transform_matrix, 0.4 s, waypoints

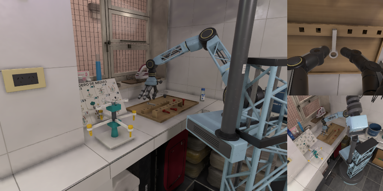R 743 186 105, -9 3 -100, -45 89 6, 22, tips 0 -24 176, 30 125 157, 0 22 178, -30 122 159. Base. Camera -502 727 503, 90 -34 -27, -35 -94 1
matrix: -0.890 -0.446 -0.091 0.743 -0.450 0.893 0.026 0.186 0.069 0.064 -0.996 0.105; gripper: 0.022; thumb: 0.000 -0.024 0.176; index: 0.030 0.125 0.157; middle: 0.000 0.022 0.178; ring: -0.030 0.122 0.159
base: 0.000 0.000 0.000

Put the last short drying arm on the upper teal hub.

matrix: -0.887 -0.456 -0.077 0.742 -0.459 0.888 0.029 0.186 0.055 0.061 -0.997 0.079; index: 0.030 0.124 0.157; ring: -0.030 0.125 0.156
